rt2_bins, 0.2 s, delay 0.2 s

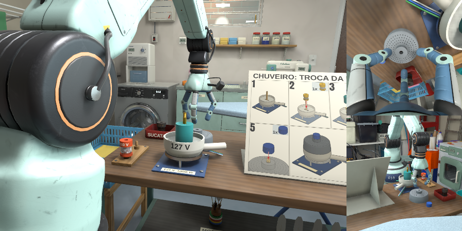R 533 114 902, -1 0 -100, -74 67 0, 62, tips 0 -39 147, 34 19 147, -34 20 146. Base. Camera -176 -263 1079, 81 54 -21, 56 -83 2

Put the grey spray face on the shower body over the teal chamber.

0 128 128 128 128 128 128 144 128 128 128 128 128 128 128 128 128 128 128 128
